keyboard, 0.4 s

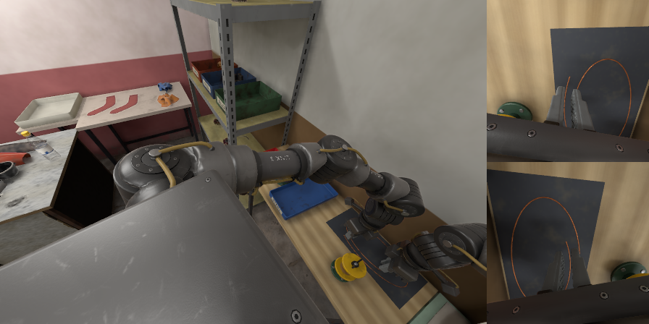R 499 668 121, -1 100 2, -72 0 -70, 12. L 428 669 225, 0 100 -2, 98 0 20, 12. Base. Camera 1532, 0 73 68, 100 0 0

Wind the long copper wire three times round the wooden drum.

R> a1 f7 w1 L> f6
